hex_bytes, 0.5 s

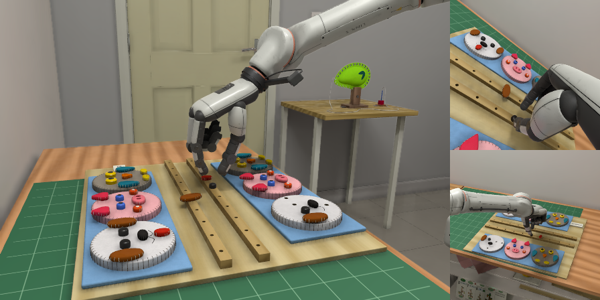R -23 250 782, -9 100 -3, -95 -9 -30, 8, tips 22 46 177, 22 87 178, 9 62 105, -14 57 94, -30 55 84. Base. Camera 321, 0 26 96, 100 -1 0

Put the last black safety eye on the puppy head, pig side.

8047E4949800800800F0E800800800800800800800800800800800800800800800800800800
